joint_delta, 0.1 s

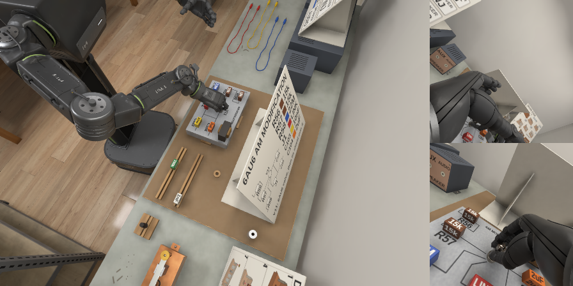R joints 86 32 -109 99 31 -58 105, 604 -83 88, 19 17 -97, 97 -16 16, 7, tips 13 27 104, 21 43 105, 4 50 105, -9 36 47, -18 35 43. L joints 28 54 -32 131 39 -24 128, 493 84 327, 17 -98 12, -97 -14 19, 81, tips 13 10 103, 18 -89 104, 3 -89 105, -11 -90 102, -24 -88 86. Torso joints 767. Base. Camera 714 -563 820, -12 40 -91, 97 23 -2

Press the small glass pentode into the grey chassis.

R501503501503499499500493t500505499i499499499m500496499r500499501l500500500 L497500501502498500501500 B500500500
